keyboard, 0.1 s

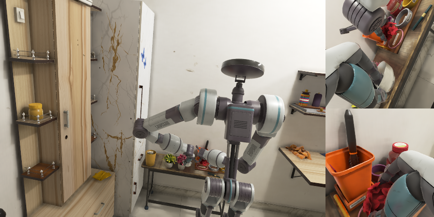R 505 1026 1942, -16 83 54, 90 -9 42, 50, tips 21 20 154, 30 89 155, 6 92 154. L 287 938 1689, -30 90 30, -56 8 -82, 0, tips 22 -48 152, 31 -66 154, 6 -69 154. Base. Camera 1629, 2 26 97, 100 -8 0

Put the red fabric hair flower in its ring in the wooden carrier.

R> a1 f7 w4 x15 L> middle 0 1 0
